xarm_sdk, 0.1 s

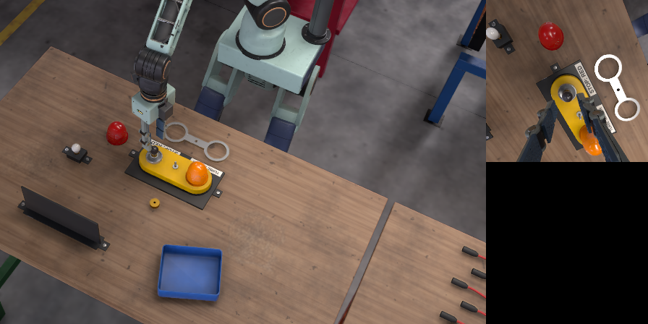R 501 -99 123, 0 1 -100, -97 25 0, 40. Camera 1472 436 1646, -55 -16 -82, -42 90 10
arm.set_servo_cartesian([500.8, -98.8, 122.9, 179.9, 0.3, -104.4])
arm.set_gripper_position(244)

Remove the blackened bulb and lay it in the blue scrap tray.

arm.set_servo_cartesian([500.8, -98.8, 118.9, 180.0, 0.2, -104.4])
